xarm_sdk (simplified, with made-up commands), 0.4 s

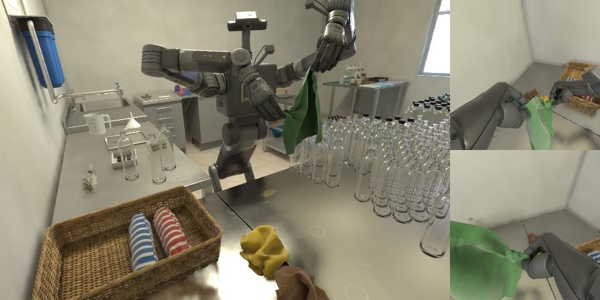R 492 -153 412, 23 58 -78, 86 -50 -12, 0, tips 13 47 122, 17 57 126, 3 54 125, -13 50 122, -27 52 109. L 505 -39 550, -19 -31 -93, -85 53 0, 0, tips 15 -49 121, 22 -57 126, 4 -51 125, -13 -49 122, -28 -50 110. Base. Camera 1114 -633 604, -85 37 -38, 42 91 -4
right.set_servo_cartesian([491.8, -153.2, 411.6, -171.2, -37.9, 54.4])
right.set_gripper_position(0)
right.move_thumb(13.3, 47.3, 121.6)
right.move_index(17.4, 56.7, 125.5)
right.move_middle(3.5, 54.2, 124.6)
right.move_ring(-12.6, 50.1, 121.9)
right.move_little(-27.1, 51.8, 109.5)
left.set_servo_cartesian([505.0, -38.8, 549.7, -179.7, -21.5, -122.0])
left.set_gripper_position(0)
left.move_thumb(15.3, -48.6, 121.4)
left.move_index(21.7, -57.2, 126.3)
left.move_middle(3.9, -51.5, 124.8)
left.move_ring(-12.6, -48.5, 121.8)
left.move_little(-27.9, -50.1, 109.6)
base.move(0.0, 0.0, 0.0)

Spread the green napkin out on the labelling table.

right.set_servo_cartesian([487.2, -138.5, 394.3, -172.0, -44.0, 60.3])
right.set_gripper_position(60)
right.move_thumb(15.4, 32.2, 124.6)
right.move_index(19.9, 62.7, 125.6)
right.move_middle(3.6, 62.5, 125.8)
right.move_ring(-12.6, 62.5, 121.9)
right.move_little(-28.3, 61.2, 109.5)
left.set_servo_cartesian([504.5, -40.5, 565.7, -180.2, -16.2, -133.4])
left.move_thumb(18.6, -69.3, 110.2)
left.move_index(19.6, -38.4, 118.6)
left.move_middle(4.6, -44.8, 121.3)
left.move_ring(-12.5, -47.7, 121.8)
left.move_little(-27.8, -49.8, 109.5)
base.move(0.3, 0.0, 0.0)
